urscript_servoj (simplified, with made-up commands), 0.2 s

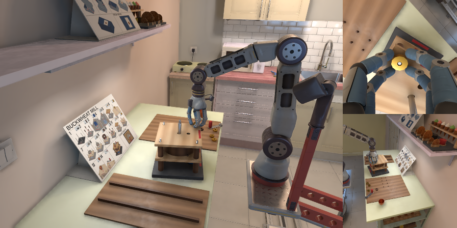R joints 3 -1 118 0 63 -134, 688 -18 196, 0 0 -100, -66 75 0, 19, tips 18 -17 147, 18 17 147, -18 18 146, -18 -17 147. Torso joints 338. Base. Camera 552 1035 746, 22 -88 -43, -97 -25 1
servoj([0.0485, -0.0229, 2.0662, 0.0007, 1.0993, -2.3466])
rq_move(217)
set_thumb([0.018, -0.017, 0.147])
set_index([0.018, 0.017, 0.147])
set_middle([-0.018, 0.018, 0.146])
set_ring([-0.018, -0.017, 0.147])
set_torso([0.338])
set_base([0.000, 0.000, 0.0000])

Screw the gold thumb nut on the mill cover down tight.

servoj([0.0478, -0.0222, 2.0659, -0.0003, 1.0994, -2.8688])
rq_move(238)
set_thumb([0.018, -0.012, 0.146])
set_index([0.018, 0.013, 0.147])
set_middle([-0.018, 0.013, 0.146])
set_ring([-0.018, -0.012, 0.147])
set_base([0.000, 0.000, 0.0001])
